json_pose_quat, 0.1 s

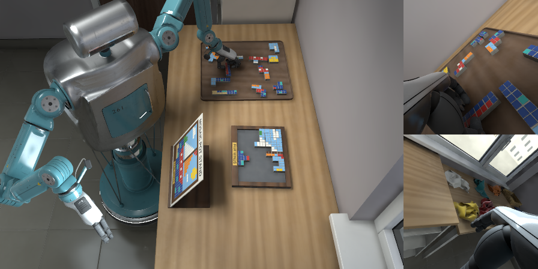R 474 -330 230, 0 0 -100, 100 0 0, 96, tips 15 -12 123, 21 106 124, 4 106 125. L 98 569 21, 0 0 -100, -62 -79 0, 17, tips 17 -25 107, 17 -69 108, 6 -43 74. Base. Camera 1015 -354 1299, -45 36 -82, 65 76 -2
{"right": {"position": [0.474, -0.330, 0.230], "rotation": [0.000, 0.707, 0.707, 0.000], "gripper": 0.096, "thumb": [0.015, -0.012, 0.123], "index": [0.021, 0.106, 0.124], "middle": [0.004, 0.106, 0.125]}, "left": {"position": [0.098, 0.569, 0.021], "rotation": [0.002, -0.946, 0.326, -0.001], "gripper": 0.017, "thumb": [0.017, -0.025, 0.107], "index": [0.017, -0.069, 0.108], "middle": [0.006, -0.043, 0.074]}, "base": [0.000, 0.000, 0.000]}

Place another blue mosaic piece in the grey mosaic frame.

{"left": {"position": [0.098, 0.569, 0.013], "rotation": [-0.002, -0.947, 0.322, 0.000], "thumb": [0.017, -0.024, 0.107], "index": [0.017, -0.070, 0.108], "middle": [0.006, -0.044, 0.074]}}
